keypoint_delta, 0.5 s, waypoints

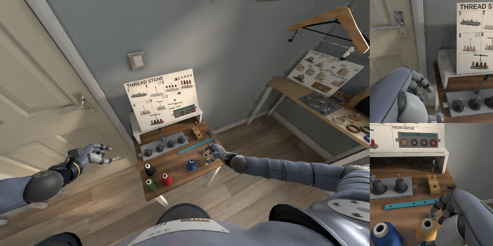R 124 661 304, -52 86 4, 7 0 100, 36, tips 15 12 124, 15 82 125, 6 44 74, -10 40 66, -21 39 60. L -319 495 232, 47 82 34, 59 -1 -81, 27, tips 15 -18 124, 15 -76 125, 6 -43 74, -10 -40 66, -21 -40 59. Base. Camera 765, 0 77 63, 100 0 0

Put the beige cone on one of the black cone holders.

R499519499500499511499499491t500507500i500491500m500500500r500500500l500500500 L500500500503499496498499503t500500500i500500500m500500500r500500500l499500499 B500500500
